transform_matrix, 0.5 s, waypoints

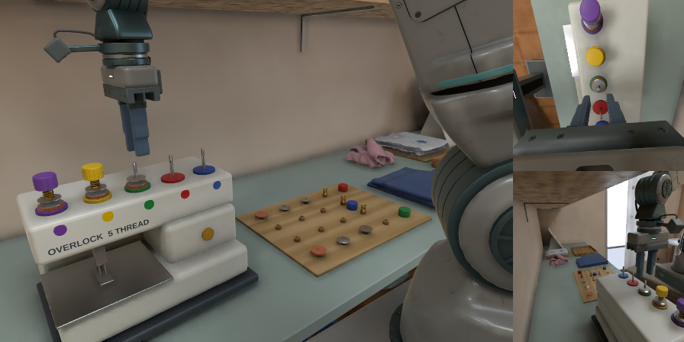R 500 198 276, 0 0 -100, 100 8 0, 28. Base. Camera -44 329 418, 79 -51 -34, -55 -83 -2
matrix: -0.083 0.997 -0.001 0.500 0.997 0.083 0.004 0.198 0.004 -0.001 -1.000 0.276; gripper: 0.028
base: 0.000 0.000 0.000

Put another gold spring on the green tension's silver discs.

matrix: -0.068 0.998 0.004 0.506 0.998 0.068 0.008 0.077 0.007 0.005 -1.000 0.300
